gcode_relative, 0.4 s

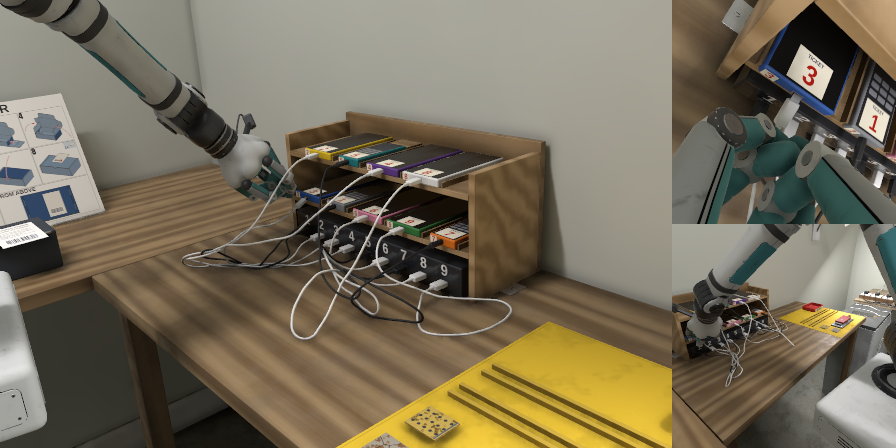R 641 274 99, 67 -2 -74, -14 -99 -9, 1, tips 0 -6 135, -21 7 89, 6 5 140, 13 1 115, 8 -10 115. Base. Camera 165 -793 459, 45 83 -34, 86 -50 -7

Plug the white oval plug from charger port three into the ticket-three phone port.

G91 G1 X0.5 Y0.6 Z-2.0 A2.1 B-3.4 C0.5 S0.0
